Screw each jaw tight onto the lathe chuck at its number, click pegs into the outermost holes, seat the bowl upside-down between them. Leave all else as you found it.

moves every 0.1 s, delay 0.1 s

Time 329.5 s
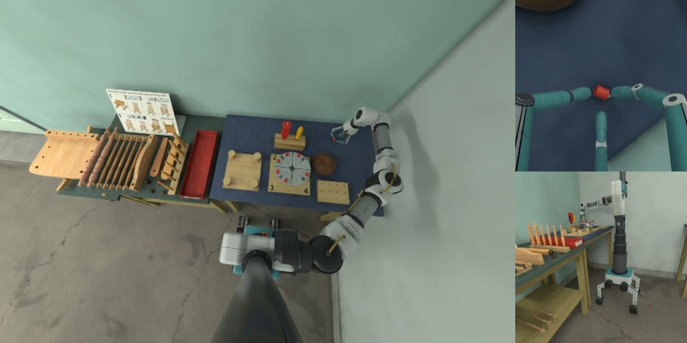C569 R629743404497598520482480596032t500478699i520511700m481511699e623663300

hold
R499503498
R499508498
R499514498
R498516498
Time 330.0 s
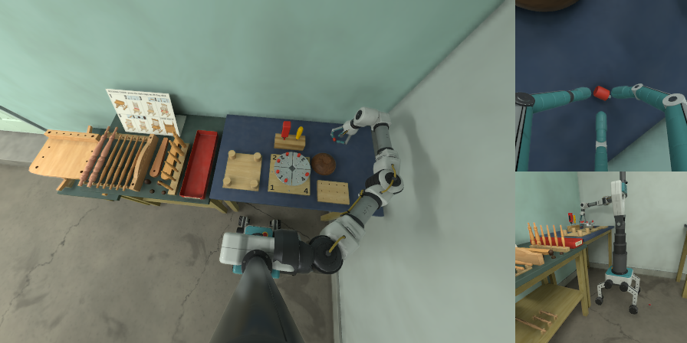C569 R629744404497598520481480596032t500478699i520511700m481511699e623664300

R498514499
R498511499
R499506499
R499504499
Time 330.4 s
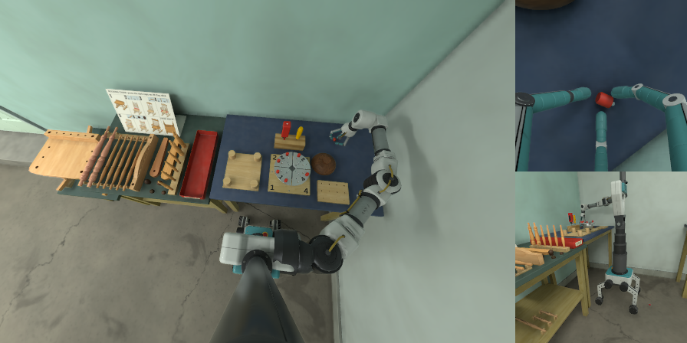C569 R629749404497598520481480596032t500478699i520511700m481511699e622666300

hold
hold
hold
hold
Rt500502500i497499500m502499500
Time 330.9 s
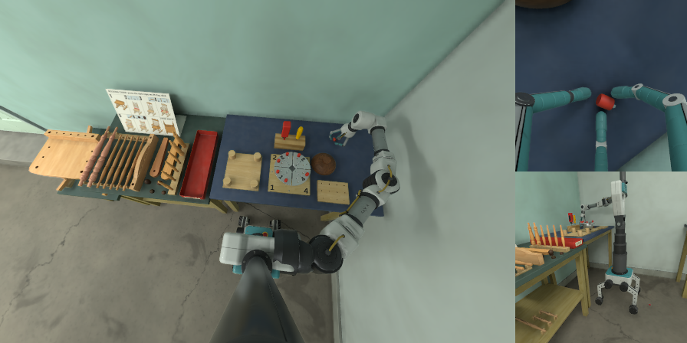C569 R629750404497598520482480596031t500478699i520511700m481511699e622667300

R499500499t500504500i495498500m504498500
R499501499i495498500m504498500
Rt500504500i495497500m504498500
Rt500504500i496497500m504498500
R498500499i495497500m504498500
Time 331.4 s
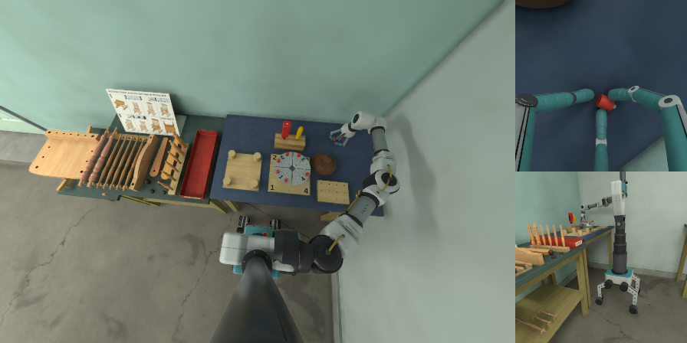C569 R629751404497598520482480596021t500483699i514509700m485509699e622667300

Rt500503501i500500499m499500500
Rt500503501
Rt500504501
Rt500505500
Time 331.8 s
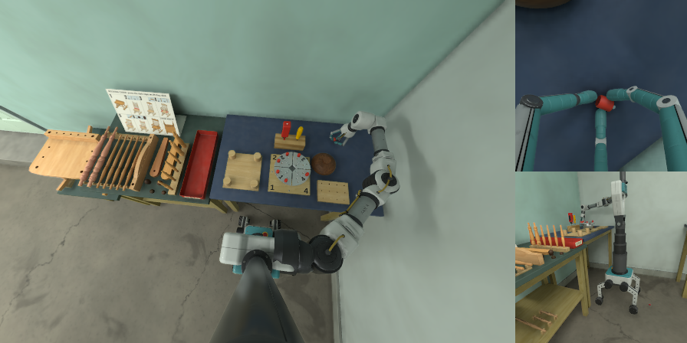C569 R629751404497598520481480596018t500487700i514508699m484509700e622667300

Rt500505500i501501501
Rt500506500
R499498499t500505500
R499496499t500503498i494497498m506497498
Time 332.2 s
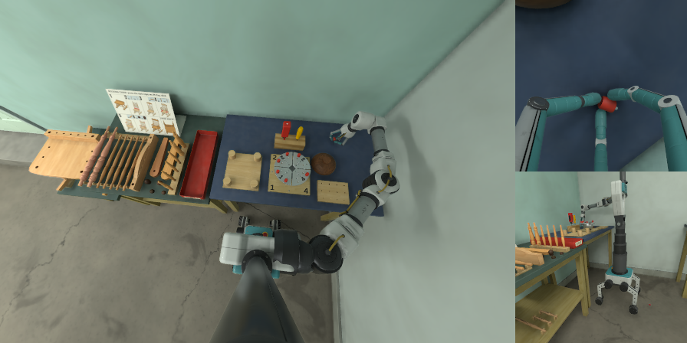C569 R629751404497598520481480596014t500494700i515509700m484509700e622667300

R499492499t500507497i487493496m512493496
R499488498t500511495i482490493m517490494
R499485498m517492494
R498482498
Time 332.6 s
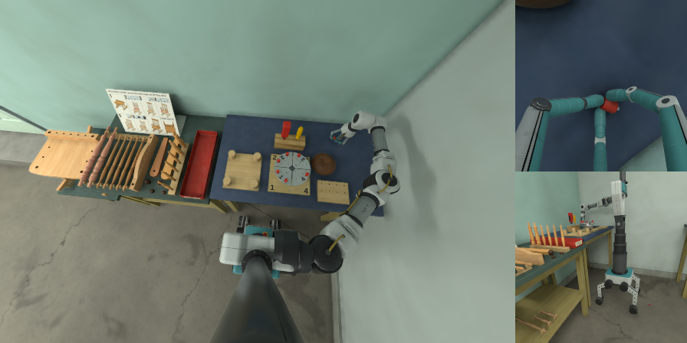C569 R629750404497598520481480596008t500498698i512507699m486506699e622666300

R498481499
R498482499
R499487499t500508497
hold
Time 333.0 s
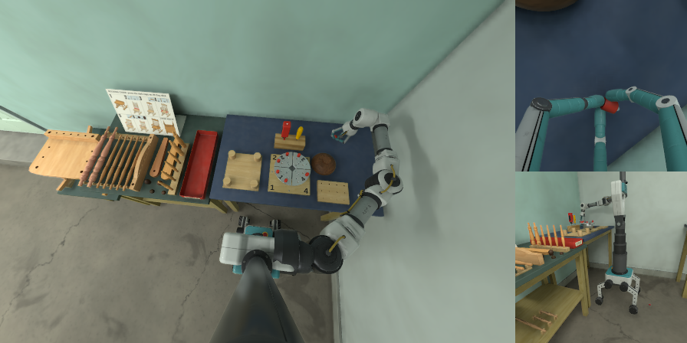C569 R629745404497598520481480596007t500499698i512507699m487506699e623664299

hold
hold
hold
R498497498500496499500
R498497497500491498500m517494495
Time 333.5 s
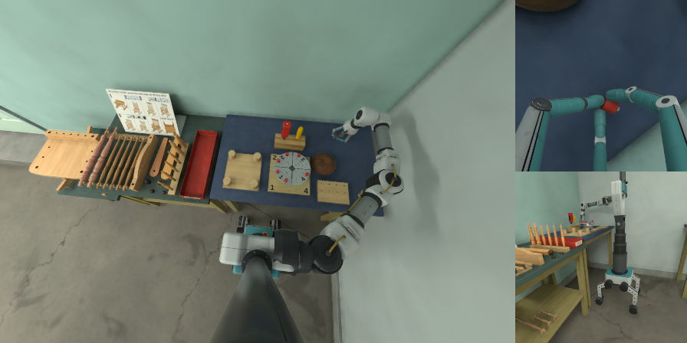C569 R629743404497598520481480596007t500499698i512507699m487506699e623664299

R498497496500481496500
R498497494500472494500
R498496493500461492500
R498495492499452491500
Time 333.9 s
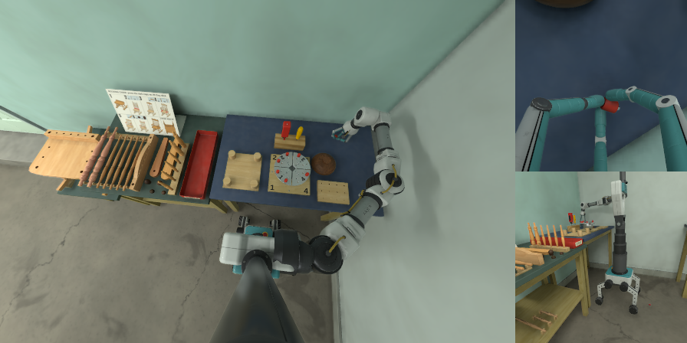C569 R629743403497598519466481592007t500499698i512506699m487506699e623663299

R498495491499446490500
R498495491498443490500
R498495490498441490500
R498495490498441490500
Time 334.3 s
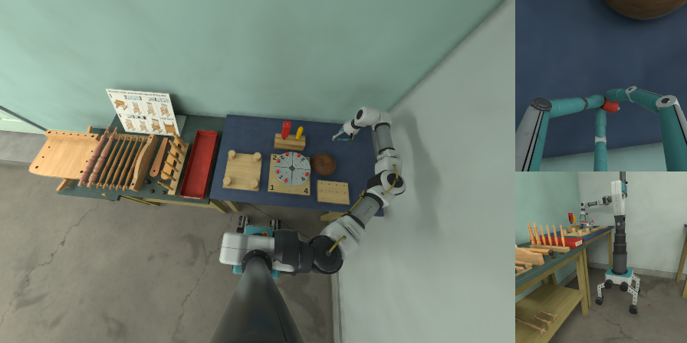C569 R629742400497599517422487561007t500499698i512506699m487506699e624663298

R498495490499440490500e501496500
R498495490499440491500e501496500
R498495490498440492500
R498495491498440492500
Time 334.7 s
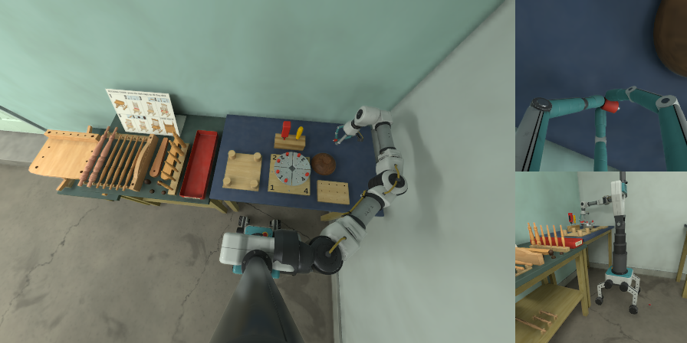C569 R629741397498599513400497501007t500499698i512506699m487506699e624661298

R498495490498440493500i483493494m517494493
R498495490498440493500
R499495490498441494500
R498495490498440494500
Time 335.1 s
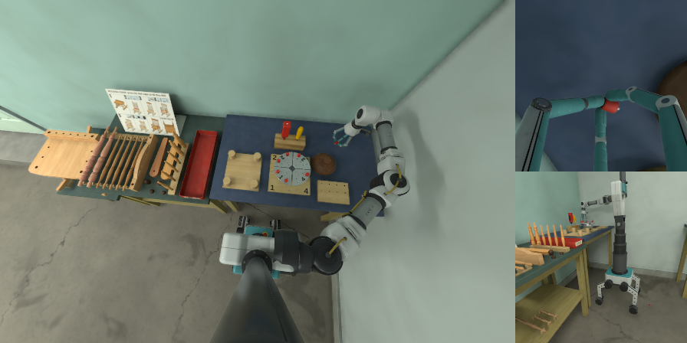C569 R629740394498600510420504440007t500499698i512506699m487506699e625660297

R498496491497440495500
R498496491497440495500
R498496491497440496500
R497496490497440497500
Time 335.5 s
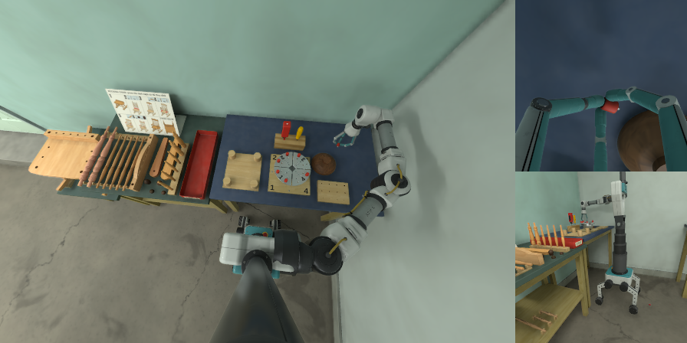C569 R629739392499600506472506404007t500499698i512507699m487506699e625659297

R498496490497440497500
R498496490498442498500
R498497491498447498500
R498498493498455499500
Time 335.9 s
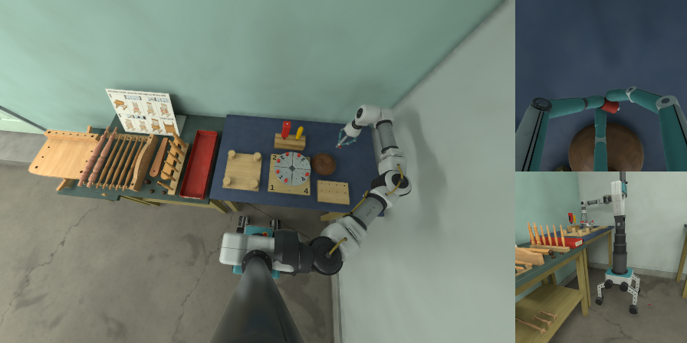C569 R628738389500600502536502407007t500499698i512507699m487506699e625659297

R498498494498466499500
R499499496498476500500
R499499497499486500500
hold
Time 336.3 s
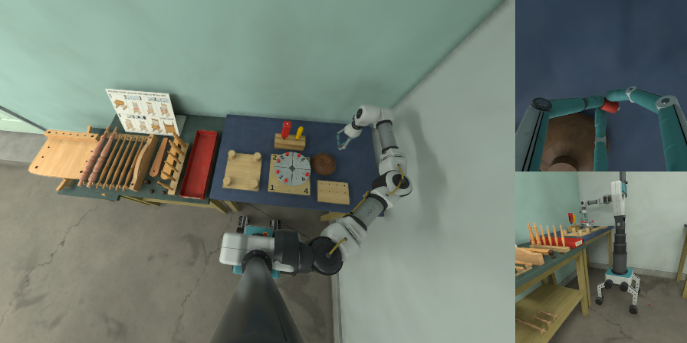C569 R628738387500600500571500430007t500499698i512507699m487506699e626659296

hold
Rt500507498m518494494
hold
hold
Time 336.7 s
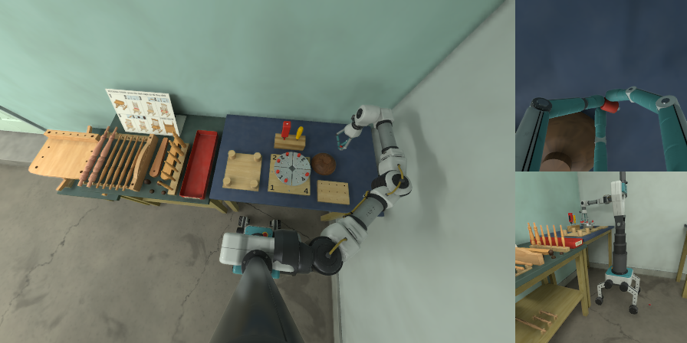C569 R628738387500600500575500434007t500499698i512507699m487506699e625659297

R498493498
R496488497501500501500
R492480493502498505500
R487476489503497509500
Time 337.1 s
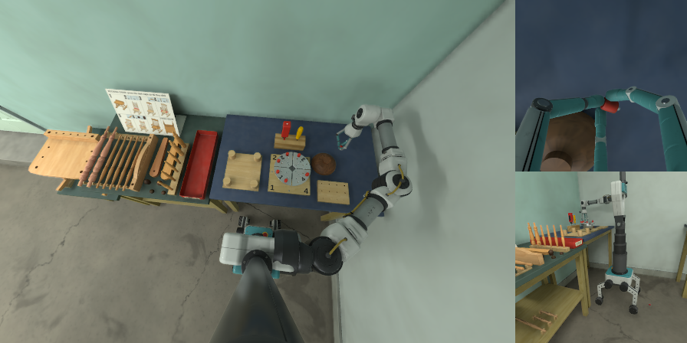C569 R628737386500600500575500434007t500499698i512507699m487507699e626659296

R481473483505496514500i482493493m518494493
R474472479506494518500e519499471
R471474476508494520500
R469476475509493522500
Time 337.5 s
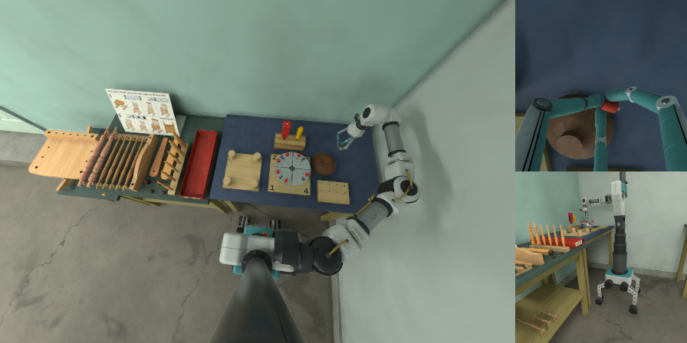C569 R622730383488599504577512438007t500499698i512507699m487507699e631658289

R468479474509493522500
R467481474509493523500
R467482474510493523500
R466483474510493523500
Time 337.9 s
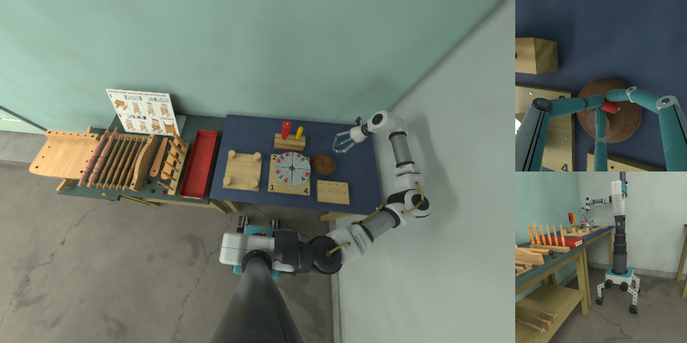C569 R611723376465593512576536446007t500499698i512507699m487507699e637660278

R466485474511493523500
R466487474511493523500
R466489474511494523500
R466490475512494523500
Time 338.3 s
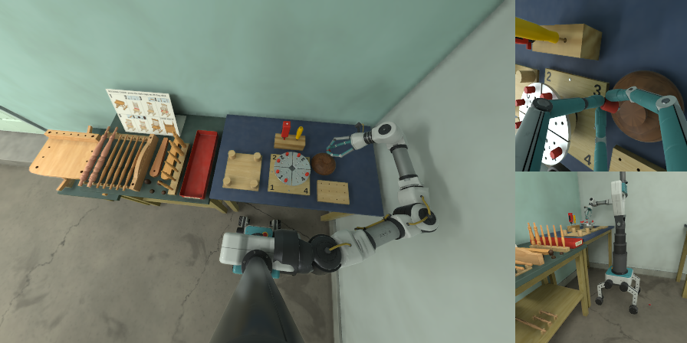C569 R599718369442580518568559457007t500499698i512507699m487507699e641663266

R466491475512495523500
R465493475512495523500
R465494475513495523500
R465497474513495523500
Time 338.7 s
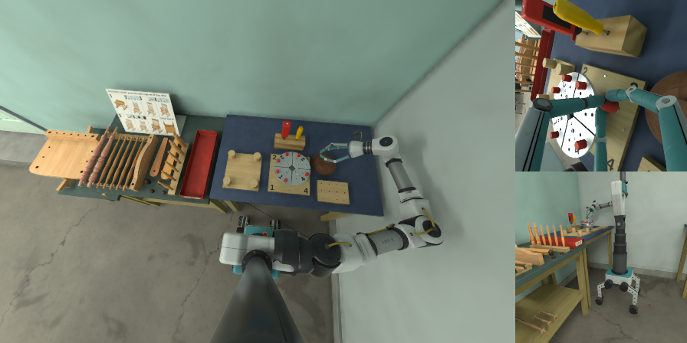C569 R587714361424560523553579470007t500499698i512507699m487507699e644665255

R466499475513496522500
R467503477512497520500
R472509481510498517500
R478515486508498513500
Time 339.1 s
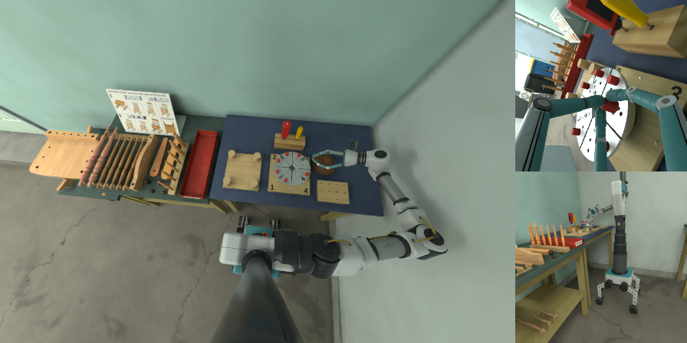C569 R576712354411537526534593484007t500499698i512507699m487507699e645666247

R487518491
R493517495
R496512497
hold
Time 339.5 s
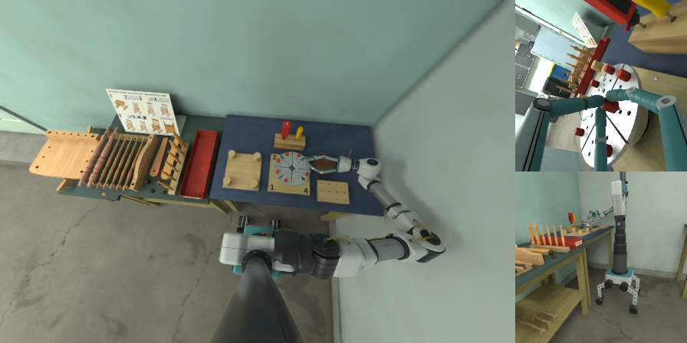C569 R571716351407525526524597491007t500499698i512507699m487507699e644669246

R498502499500500500500
hold
R499499499
hold
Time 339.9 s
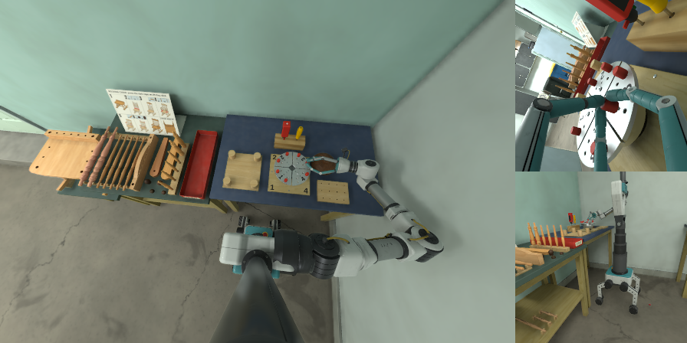C569 R570718351407525526523597491007t500499698i512507699m487507699e644670246

hold
hold
Rt500506498i481494493m519494493
R500499500
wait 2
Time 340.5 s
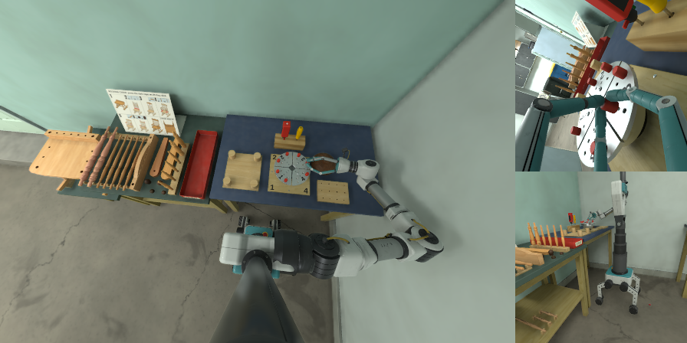C569 R571718351407525526523597491007t500499698i512507699m487507699e644670246

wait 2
R498500499
R497502499
R497504499
R498504499
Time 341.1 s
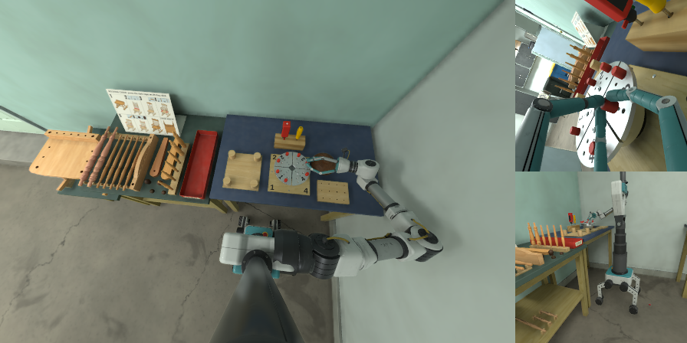C569 R570719351407525526523597491007t500499698i512507699m487507699e644670246

R499504499
R499503499
R499503499
R499503499
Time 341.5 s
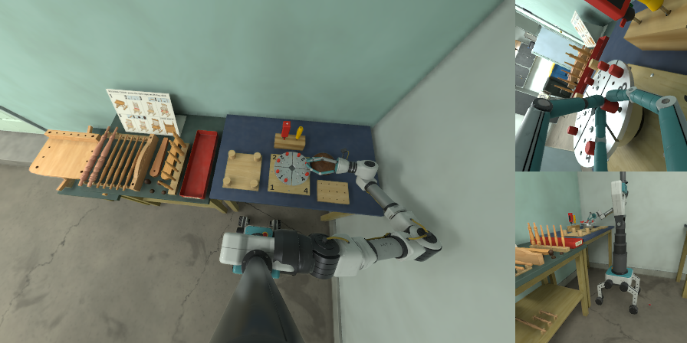C569 R570720351407525526523597491007t500499699i512507699m487507699e644671247

hold
hold
hold
R499503499t500510496i479492492m522494492
R499505498t500517492i471488487m531490486
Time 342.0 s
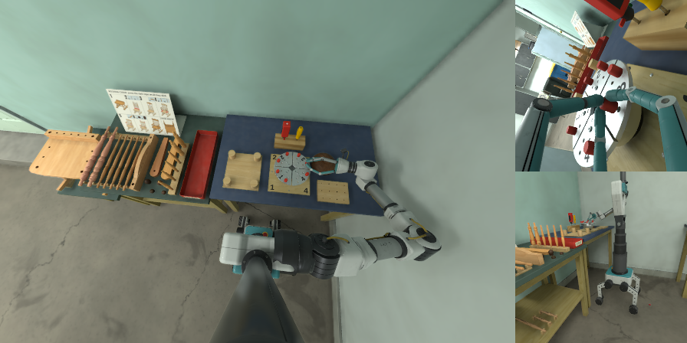C569 R571721351407525526523597491007t500498699i512506699m487506699e644671247

R499506498t500518491i470487486m532489485
R499507498i469488486
Rm531490486
Rt500519492
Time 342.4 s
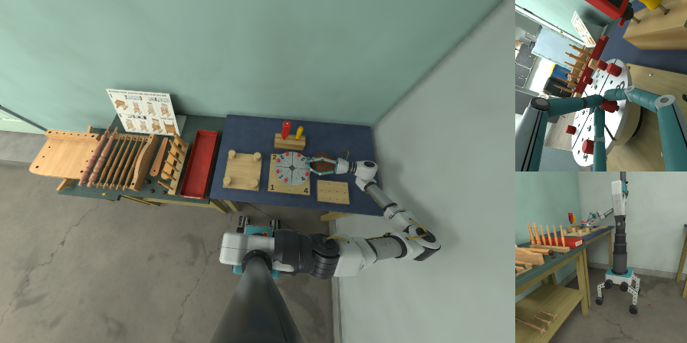C569 R571722351407524526523597491006t500497698i512504699m488504698e644671248

hold
hold
R500505499t500524489i463486481m537487482
R500507499t500525488i462485480m538486481
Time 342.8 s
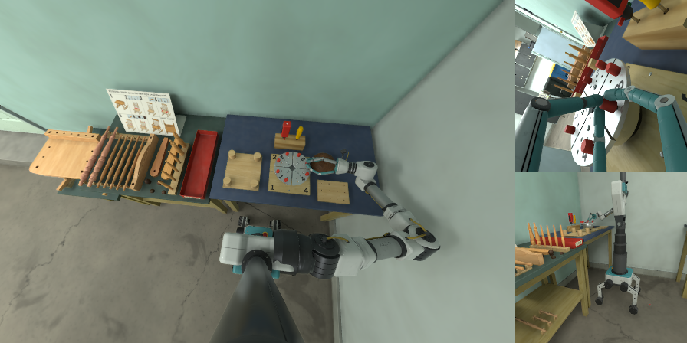C569 R571722351407524526523597491006t500497698i512504699m488504698e644672248

R500508498i461485480
R500509498
hold
hold
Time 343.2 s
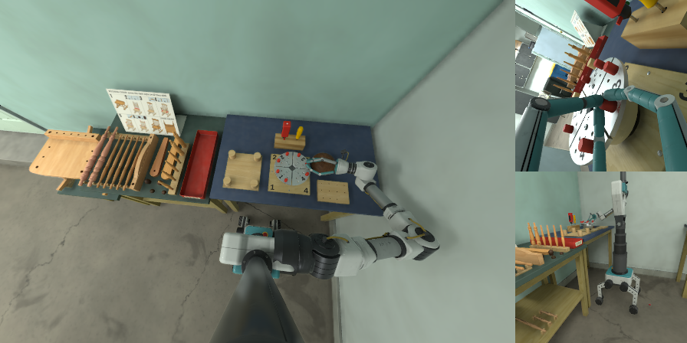C569 R571723351407524526523597491006t500497698i512503698m488504698e644672248

hold
R499501498t500513495i480493492m520493492
R499496498t500501500i500500501m500500501
R499495498t500499500i501501500m499501500
Rt500499500i501501500m499501500
R499496498t500498499i500501499m499501499
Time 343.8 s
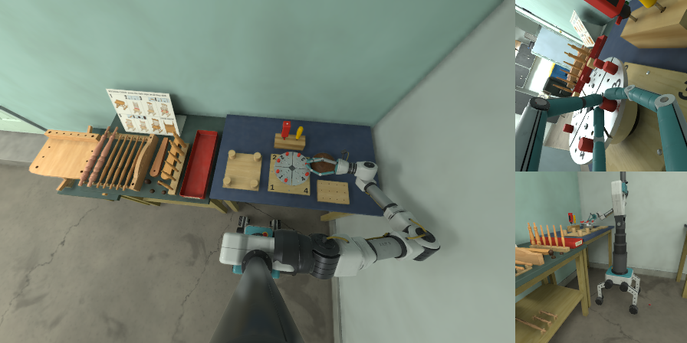C569 R571723351407525526523597491010t500496698i514504700m486504699e644671247

R501496498t500497499i501501499m498501499
R504496498t500487501i506505500m493505501
R507496497t500483501i510509500m491508501
R511495496t500486501i507507500
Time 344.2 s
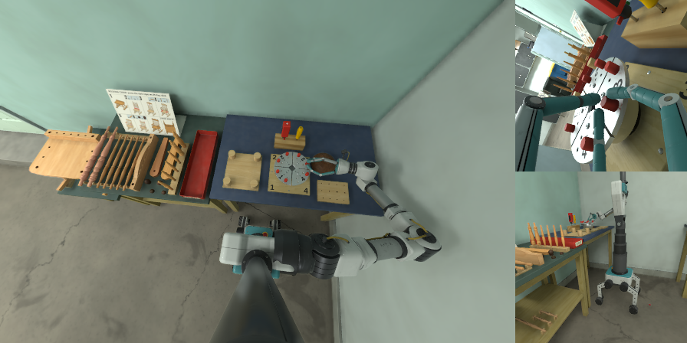C569 R572722350407525526523597491018t500490698i517507699m483506698e644671246

R513493495i502502501m498503501
R510485496t500498501i498499501m502500501
R506477496
R504474493497501496500
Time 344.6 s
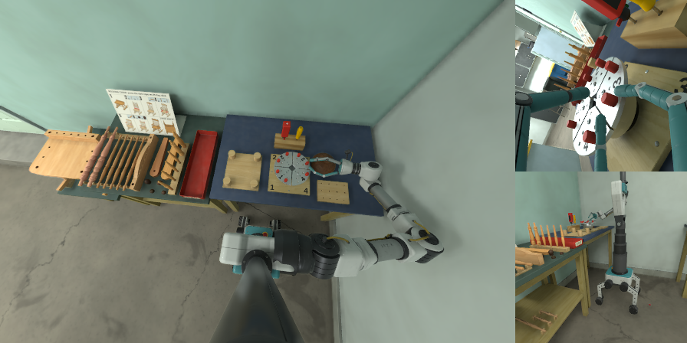C569 R576720349407525526523597491038t500476699i523513700m477513700e644669245

R505477487494502492500
R508483479490503487500
R510489472487504483500
R511494469485505480500
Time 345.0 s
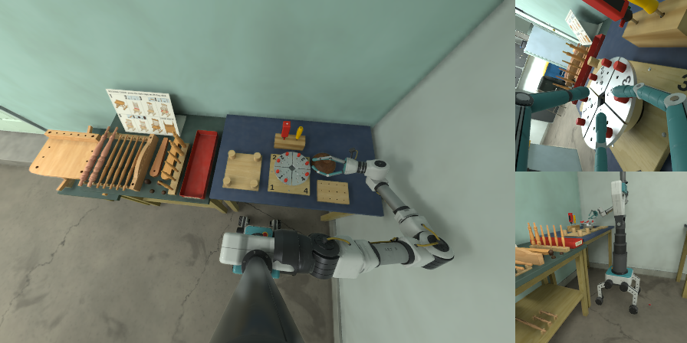C569 R578714346409532526529595485036t500476700i522512700m479512700e645663240

R512498467484506478500
R512500466484506477500e499476474
R513502466484507477500
R513503467484508477500
